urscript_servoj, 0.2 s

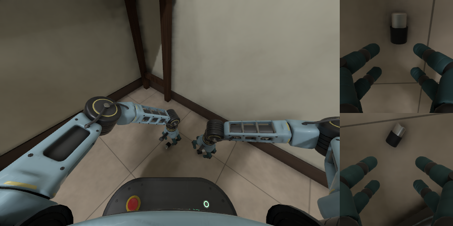R joints 79 51 -112 119 -117 66 32, 375 -176 128, 7 0 -100, -72 -69 -5, 48, tips 19 -32 132, 19 32 131, -19 33 131, -19 -33 131. L joints 82 -2 -127 64 -81 53 112, 466 -10 69, 0 0 -100, 68 73 0, 42, tips 19 29 131, 19 -29 131, -19 -29 131, -19 29 131. Torso joints 36. Base. Head 0 50. Camera 129 -1 732, 64 0 -77, 0 -100 0
servoj([1.3797, 0.8962, -1.9619, 2.0776, -2.0358, 1.1491, 0.5553]) # right
rq_move(146) # right
set_thumb([0.019, -0.032, 0.132]) # right
set_index([0.019, 0.032, 0.131]) # right
set_middle([-0.019, 0.033, 0.131]) # right
set_ring([-0.019, -0.033, 0.131]) # right
servoj([1.4230, -0.0356, -2.2159, 1.1090, -1.4069, 0.9303, 1.9620]) # left
rq_move(159) # left
set_thumb([0.019, 0.029, 0.131]) # left
set_index([0.019, -0.029, 0.131]) # left
set_middle([-0.019, -0.029, 0.131]) # left
set_ring([-0.019, 0.029, 0.131]) # left
set_torso([0.036])
set_base([0.000, 0.000, 0.0000])
set_head([-0.0013, 0.8717])

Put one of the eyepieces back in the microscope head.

servoj([1.3011, 0.8177, -1.9174, 1.9219, -1.9917, 1.1314, 0.8396]) # right
rq_move(151) # right
set_thumb([0.019, -0.030, 0.131]) # right
set_index([0.019, 0.031, 0.131]) # right
set_middle([-0.019, 0.032, 0.131]) # right
set_ring([-0.019, -0.031, 0.131]) # right
servoj([1.4234, -0.0351, -2.2161, 1.1105, -1.4077, 0.9288, 1.9635]) # left
rq_move(160) # left
set_base([0.000, 0.000, -0.0005])
set_head([-0.0033, 0.8710])
